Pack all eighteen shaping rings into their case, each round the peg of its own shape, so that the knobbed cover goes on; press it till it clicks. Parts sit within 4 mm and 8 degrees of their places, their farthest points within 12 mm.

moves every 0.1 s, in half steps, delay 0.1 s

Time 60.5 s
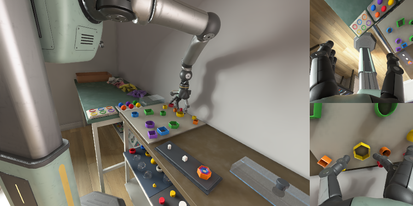C521 R547593467498600502456498590057t500462645i523602629m500537647r477598633e549477406 L405497472500600500597500476126t500576645i523426647m500426647r477426647e331408461

Rr500506494
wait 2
R496506501502500499500r500504496
R493514500501500497500
R494520499
R497522499
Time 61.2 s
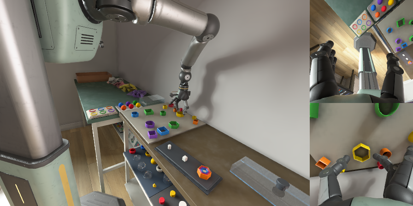C521 R547596467499600502456498590057t500462645i523602629m500537647r477599633e549478407 L405497472500600500597500476126t500576645i523426647m500426647r477426647e331408461

R497522499
R497518499r500504496
R498510497
R497502499
R497498499
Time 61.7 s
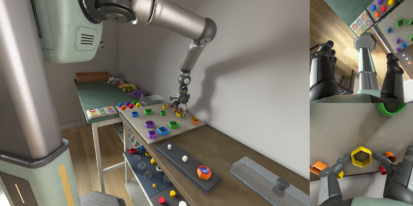C521 R547601467499600502456498590057t500462645i523602629m500537647r477598633e547481409 L405497472500600500597500476126t500576645i523426647m500426647r477426647e331408461

Rr500504496
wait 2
Rt500503500m500497500
Rt500505500m500495500
hold
Rt500505500m500495500
Rt500505500m500495500
Rt500503499
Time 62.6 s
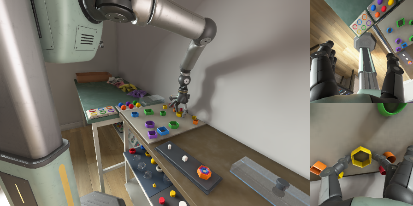C521 R547601467499600502456498590048t500466645i523602629m500532647r477598633e547481409 L405497472500600500597500476126t500576645i523426647m500426647r477426647e331408461

Rt500506499i500496503m500492498r500503498
Rt500508498i500494505m500487497r500499501
R499488498t500508498i500494505r500495504
R499470498t500509498i500494505m500487497r500493506
R498456487i500494505m500487497r500493505
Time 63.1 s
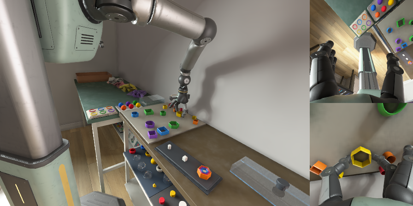C521 R547600467499600502456498590043t500468645i523598633m500529646r477597634e547480409 L405497472500600500597500476126t500576645i523426647m500426647r477426647e331408461

R498452463500498500500i500493505e520468461
R499458436500496500500i500493504r500498501e526466440
R499470410500496500500
R501482395500496500500i500494503r500502499
R499490393500494500500i500493504
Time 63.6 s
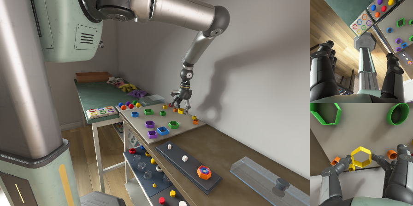C521 R547590455499600502454498589043t500469645i523588640m500529646r477586642e553473394 L405497472500600500597500476126t500576645i523426647m500426647r477426647e331407461

R500494390499494498500
R498496391499494498500i500493503
R498498391
R498498391498496501500
R499498388498494501500
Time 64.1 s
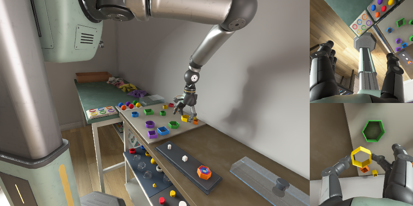C521 R547589426500600502450498587043t500469645i523578645m500529646r477588641e556471366 L405497472500600500597500476126t500576645i523426647m500426647r477426647e331408461

R500498390500494500500e477494398
R498500391500496500500e472496399
R498500391500496500500
R499498388498496501500
R498498391498494501500
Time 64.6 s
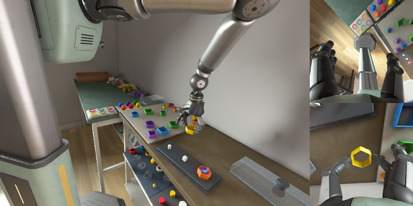C521 R547589396499600502446498584043t500469645i523578645m500529646r477588641e550469338 L405497472500600500597500476126t500576645i523426647m500426647r477426647e331408461

R497498390500494500500e452478415
R497498390499496498500e444476417
R497498390499496498500e443476427
R499500388500496500500e445472438 Le503502501
R498500398500494500500e449472447
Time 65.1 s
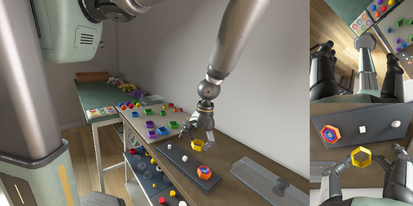C521 R546589367499600502442498582043t500469645i523578645m500529646r477588641e536462316 L405497472500600500597500476126t500576645i523426647m500426647r477426647e331408461

R498500413e459478462
R499504436500496500500
R500506464500494500500
R499508479
R499506491
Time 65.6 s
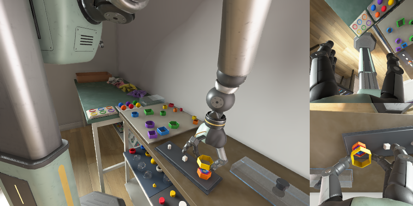C521 R547590347499600502438498579043t500469645i523578645m500529646r477588641e527457306 L405497472500600500597500476126t500576645i523426647m500426647r477426647e331408461

R498502497
hold
hold
hold
hold
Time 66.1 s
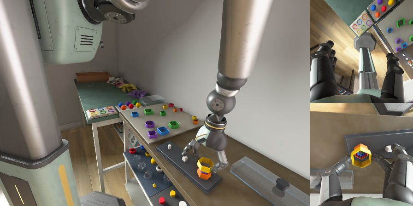C521 R546591346499600502438498578043t500469645i523578645m500529646r477588641e527457306 L405497472500600500597500476126t500576645i523426647m500426647r477426647e331408461

hold
R499508498
R499518498
R499520498
R500516500
R499516498502498499500
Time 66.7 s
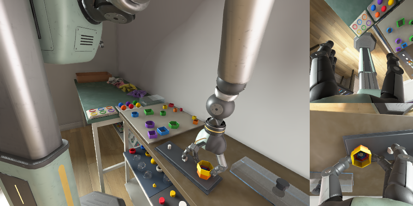C521 R547595345499600502438498578043t500469645i523578645m500529646r477588641e528459307 L405497472500600500597500476126t500576645i523426647m500426647r477426647e331408461

R499520498
R499522498
R499520498
R499512498
R499504498e498510497
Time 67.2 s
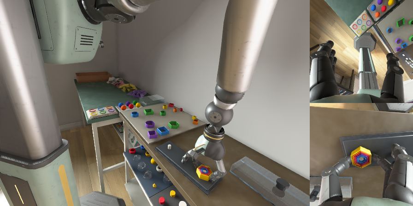C521 R547600346499600502437498578043t500469644i523578645m500529646r477588641e530463309 L405497472500600500597500476126t500576645i523426647m500426647r477426647e331408461

Re499508498
hold
hold
hold
Rt500507499m500490498
R497500499t500502500m500497500
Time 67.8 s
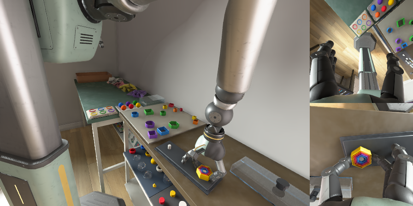C521 R547600346499600502437498578043t500469645i523578645m500529646r477588641e530463309 L405497472500600500597500476126t500576645i523426647m500426647r477426647e331408461

Rt500499500m500500501
Rm500501500
Rt500499500
R497496499t500499500m500501499
R496482498t500496500i500502499m500503500
R497464502500498500500t500492500i500509495m500507500r500505496
R497456521500496500500t500490500i500514493m500510500r500509493
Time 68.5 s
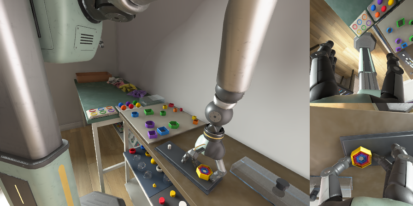C521 R547599346499600502437498578048t500467645i523578645m500532646r477588641e530462309 L405497472500600500597500476126t500576645i523426647m500426647r477426647e331408461

R495458547500494500500i500518490m500508500r500507495
R495466577500492500500i500512492r500507495e526500526
R492478598498492501500i500510492r500510492e542518542
R491488606500492500500e549526554
R487494609500492500500i500503497r500504496e554530565
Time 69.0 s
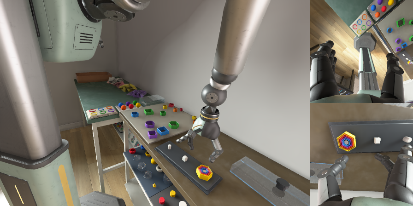C521 R546590361499600502433498574066t500457645i523596635m500541646r477596635e534460313 L405497472500600500597500476126t500576645i523426647m500426647r477426647e331408461

R483494606500492500500r500503497e555526574
R481496606500492500500e555524584
R477498608500492500500e551526593
R476500606500492500500i500505496
R473498606500490500500
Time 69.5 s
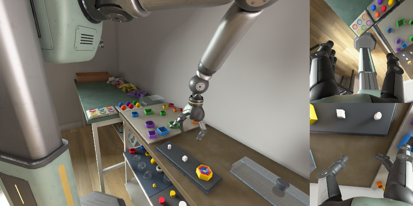C521 R542589390499600501427498569067t500457645i523595636m500541646r477602630e548467334 L405497472500600500597500476126t500576645i523426647m500426647r477426647e331408461

R469500603500490500500
R468500604500492500500i500504497
R466502601500492500500i500504496
R469504587500492500500e510506603
R473508568500492500500
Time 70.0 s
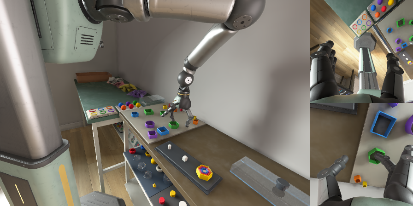C521 R535590419499600501422499562067t500457645i523600632m500541646r477602629e556472364 L405497472500600500597500476126t500576645i523426647m500426647r477426647e331408461

R482512545502492499500
R486518523500492500500
R494510509
hold
R499498498
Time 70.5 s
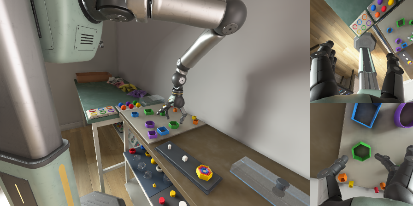C521 R531593430499600500418499557067t500457645i523602629m500541646r477602629e556474379 L405497472500600500597500476126t500576645i523426647m500426647r477426647e331408461

hold
hold
R497516499503500501500
R497534499
R497536499
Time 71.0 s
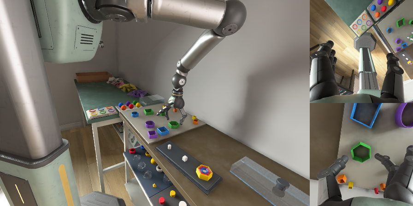C521 R531596430498600501418498557067t500457645i523602629m500541646r477602629e556474379 L405497472500600500597500476126t500576645i523426647m500426647r477426647e331408461

R497526499
R496514498
hold
R499498498
hold
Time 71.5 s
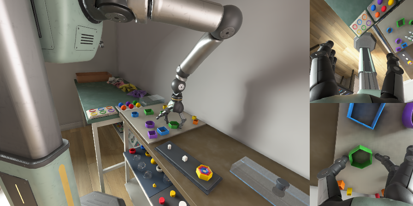C521 R531601430498600501418498557067t500457645i523602629m500541646r477602629e556477382 L405497472500600500597500476126t500576645i523426647m500426647r477426647e331408461

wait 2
Rt500504500m500496500
Rt500505500m500495500
Rm500495500
Rt500505500m500495500
Rt500505500m500495500
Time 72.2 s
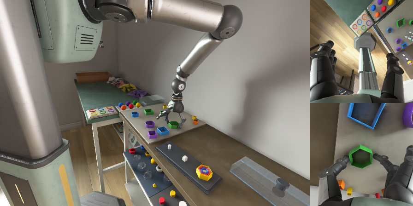C521 R531601430498600501418498557059t500460645i523602629m500537646r477602629e556477382 L405497472500600500597500476126t500576645i523426647m500426647r477426647e331408461

Rt500505500m500495500
Rt500501500m500499500
Rt500504500i500499502m500494499r500499501
Rt500507499i500496504m500489498r500494505
Rt500508499i500494505m500487498
R497488499i500492506r500494505
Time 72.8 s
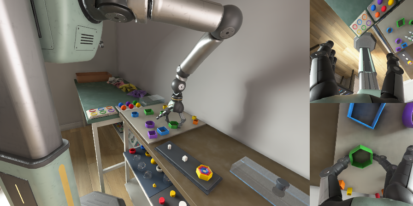C521 R531601430498600501418498557051t500464645i523603629m500533646r477602630e556477382 L405497472500600500597500476126t500576645i523426647m500426647r477426647e331408461

R497470499t500510498i500492506m500487497r500494505
R503456486502502499500i500495503r500493505
R511452466502504499500i500498501r500493505
R523460440500508500500r500493504
R531472415500508500500r500493504
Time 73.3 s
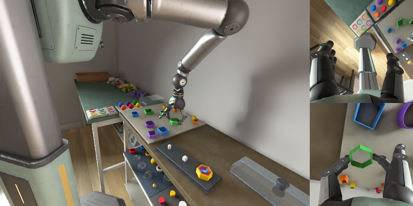C521 R532593427499600502419498558050t500465645i523586642m500532646r477591638e556473374 L405497472500600500597500476126t500576645i523426647m500426647r477426647e331408461

R534482399499508498500r500494504
R532490396499508498500i500504497r500493503
R529494395500508500500
R527496394500508500500r500498501e464486397
R523498392498510501500r500497501e458488403
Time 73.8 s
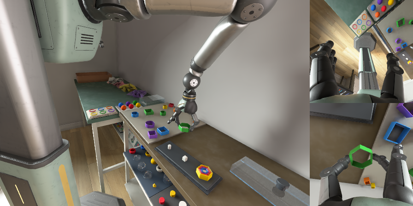C521 R541589402499600502424498565050t500465645i523584643m500532646r477580644e553469345 L405497471500600500597500476126t500576645i523426647m500426647r477426647e331408461

R518498393500510500500e455484405
R516498392499508498500e453480416
R511500388499508498500
R509500389500508500500
R506500389500508500500e444476436
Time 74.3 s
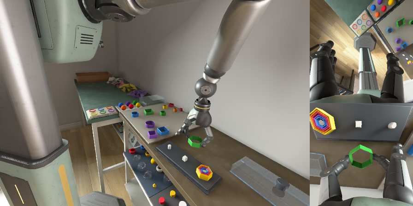C521 R546589373499600502429498571050t500465645i523584643m500532646r477577645e540463320 L405497472500600500597500476126t500576645i523426647m500426647r477426647e331408461

R503500398500508500500
R499500415499508498500
R498502435499508498500
R498508461500508500500
R497510481500508500500
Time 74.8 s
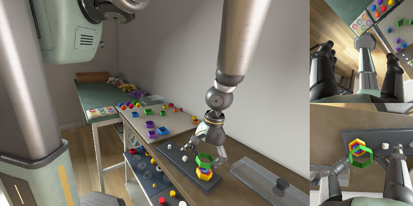C521 R547590348500600502435498576050t500465645i523584643m500532646r477577645e527457307 L405497471500600500597500476126t500576645i523426647m500426647r477426647e331408461

R500506493
R498502497
hold
R496498498
hold
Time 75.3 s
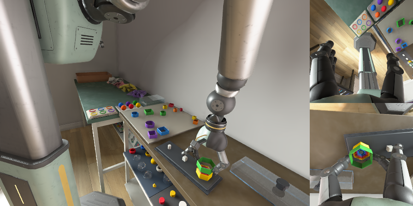C521 R547592346500600502438498578050t500465645i523584643m500532646r477577645e527458306 L405497472500600500597500476126t500576645i523426647m500426647r477426647e331408461

hold
hold
R497506499e503508501
R497514499501500502500e503516501
R497518499
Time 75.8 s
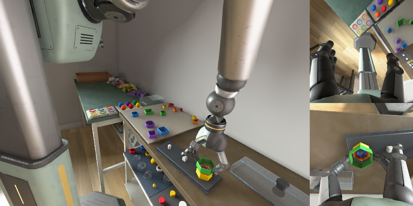C521 R547592346499600502438498578050t500465645i523584643m500532646r477577645e527458306 L405497472500600500597500476126t500576645i523426647m500426647r477426647e331408461

R499516498
R500516500
R499520498
R499522498499498498500
R499520498
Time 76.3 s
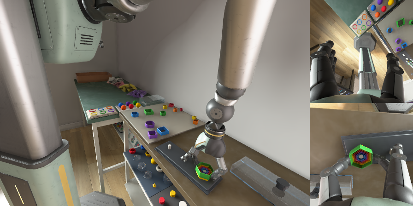C521 R547598346499600502438497578050t500465645i523584643m500532646r477577645e529462308 L405497472500600500597500476126t500576645i523426647m500426647r477426647e331408461

R497512499500500500500
hold
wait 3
Rt500505499i500503498m500493499
Rt500499500i500501500m500499500
Rm500501500
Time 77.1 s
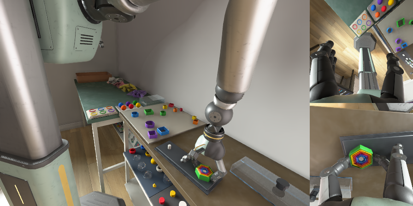C521 R547600346499600502437498578050t500465644i523583643m500532646r477577645e530464309 L405497472500600500597500476126t500576645i523426647m500426647r477426647e331408461

Rt500499500
Rt500499500m500501500
R497496499m500501500r500502499
R497480499t500494500i500504497m500505500r500506497
R498464501t500494500i500511493m500506500r500515492
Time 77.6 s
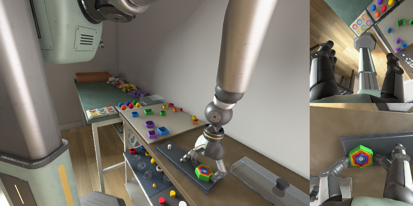C521 R547601346499600502437498578054t500463644i523584643m500535646r477578645e530464309 L405497472500600500597500476126t500576645i523426647m500426647r477426647e331408461

R501456521502500499500m500505501r500517490
R506458549503498498500i500511492e501492502
R511468579503498498500i500508493r500510493e519510519
R517480599503498498500i500507494r500508494
R519490607503498498500i500505495r500506495
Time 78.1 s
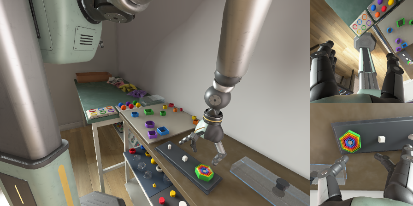C521 R548591356500600503437497577065t500458644i523597634m500541647r477596634e530461310 L404497471500600500597500476126t500576645i523426647m500426647r477426647e331408461

R519494609i500504497
R518496608503500498500r500502498e553526566
R516496609505498497500e546524570
R517496606e546522578
R517498606502498496500
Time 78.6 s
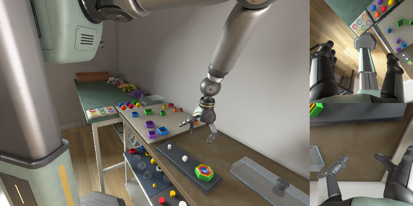C521 R554590385502600506435496576065t500458644i523603629m500541647r477602629e544467327 L405497472500600500597500476126t500576645i523426647m500426647r477426647e331408461

R516498609502498496500
R517498606503498498500
R518498608505498497500
R517498606
R516498604503500498500
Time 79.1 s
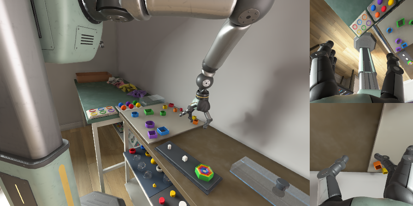C521 R560590415504600509434496575065t500458644i523603629m500541647r477602629e554470351 L405497472500600500597500476126t500576645i523426647m500426647r477426647e331408461

R515498607503498498500e512502602
R515500607505498497500e504500602
R517500606505498497500
R513504589503498498500
R511506572503498498500
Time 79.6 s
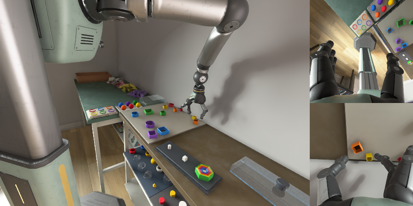C521 R565590444506599512433495574065t500458644i523603629m500541647r477602629e556471378 L405497472500600500597500476126t500576645i523426647m500426647r477426647e331408461

R506512546503498498500
R502516525503498498500
R500510507503500498500
hold
hold
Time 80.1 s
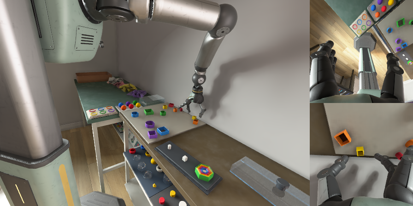C521 R567594456507599514432495573065t500458644i523603629m500541647r477602629e555474389 L405497472500600500597500476126t500576645i523426647m500426647r477426647e331408461

R497498499
hold
hold
hold
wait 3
R498496497
